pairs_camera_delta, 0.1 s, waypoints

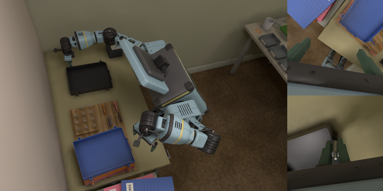R -552 -240 1951, -8 55 83, -18 -83 53, 14. L 1 223 1272, -9 55 83, -71 -62 33, 110. Base. Camera 1611, 8 -55 -83

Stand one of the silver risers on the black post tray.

R: position x=-2 y=+9 z=+15 rotation rx=+0.0 ry=-0.1 rz=+0.0 grip=-13 | L: position x=+1 y=+0 z=+0 rotation rx=+0.2 ry=+0.3 rz=+0.6 | base forward=+0 left=+0 turn_left=+0.0
